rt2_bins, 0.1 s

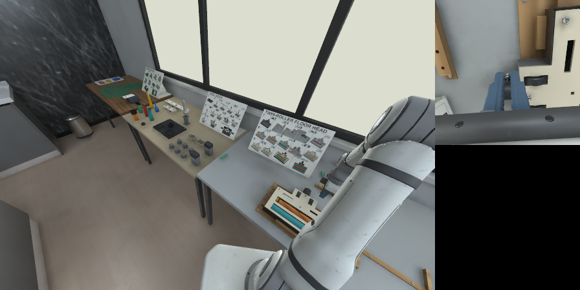R 436 -304 89, 1 0 -100, -82 57 -1, 8. Base. Camera 7 160 735, 74 9 -66, 12 -99 0

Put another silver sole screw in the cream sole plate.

0 119 145 130 128 128 128 239 128 128 128
